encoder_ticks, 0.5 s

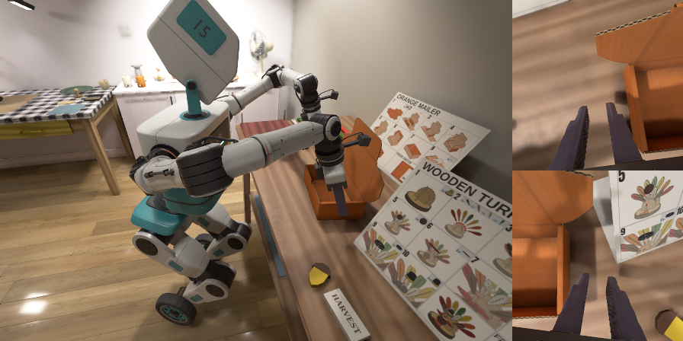R joints 123 29 -110 87 -75 75 -132, 570 -127 106, 33 6 -94, 13 -99 -2, 25. L joints 121 43 -99 106 -83 92 -100, 490 205 116, 31 10 -95, 31 -95 0, 25. Torso joints 154. Base. Camera 475 -700 585, -22 80 -56, 96 27 0
3442,2374,802,3038,1190,2899,543,25,3427,2533,924,3253,1098,3100,905,25,154,0,0,2048

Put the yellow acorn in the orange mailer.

3490,2528,747,3129,1173,2972,689,25,3460,2672,915,3282,1139,3143,802,25,154,0,0,2048
